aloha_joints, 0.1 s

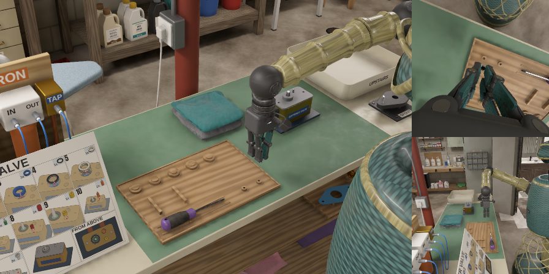R joints 112 40 75 126 103 80 -96, 559 -64 108, 0 0 -100, 2 100 0, 10. Torso joints 521. Base. Camera -243 816 1043, 61 -52 -60, -63 -77 3
[1.951, 0.701, 1.307, 2.204, 1.797, 1.391, -1.672, 0.09, 0.521, 0.000, 0.000, 0.000]

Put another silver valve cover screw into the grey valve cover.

[1.989, 0.755, 1.328, 2.179, 1.848, 1.441, -1.747, 0.07, 0.521, 0.000, 0.000, 0.000]
